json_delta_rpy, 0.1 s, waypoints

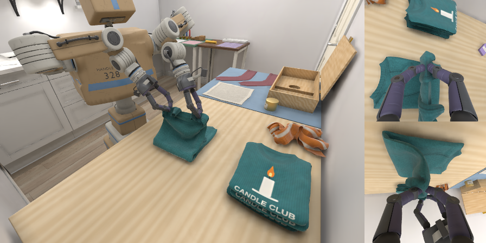R 480 -1 142, 60 37 -71, -40 91 14, 0, tips 0 -11 144, 0 6 143. L 592 50 142, 60 -2 -80, 38 -87 31, 1, tips 0 11 144, 0 -6 143. Base. Camera 944 -329 468, -63 53 -57, 66 76 -1

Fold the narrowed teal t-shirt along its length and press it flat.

{"right": {"position": {"x": 2.9, "y": -12.8, "z": -0.3}, "rotation": {"roll": -0.4, "pitch": -0.1, "yaw": 1.1}, "thumb": {"thumb_x": 0.0, "thumb_y": 21.6, "thumb_z": -11.5}, "index": {"index_x": 0.0, "index_y": -28.1, "index_z": -17.3}}, "left": {"position": {"x": 3.7, "y": -12.4, "z": 0.8}, "rotation": {"roll": -0.1, "pitch": -0.3, "yaw": 1.0}, "grip": 0.00, "thumb": {"thumb_x": 0.0, "thumb_y": -21.7, "thumb_z": -11.7}, "index": {"index_x": 0.0, "index_y": 28.8, "index_z": -18.2}}, "base": {"forward": -3.7, "left": 10.4, "turn_left": 0.1}}
